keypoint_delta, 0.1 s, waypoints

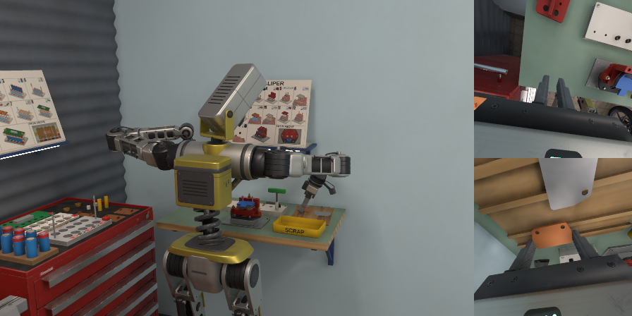R 291 625 1971, -41 90 12, -29 0 -96, 71. L -207 469 1930, 5 99 13, 93 0 -37, 17. Base. Camera 651, 0 20 98, 100 1 0

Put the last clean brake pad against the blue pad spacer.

R500490495496500491504500509 L501501500 B500500500
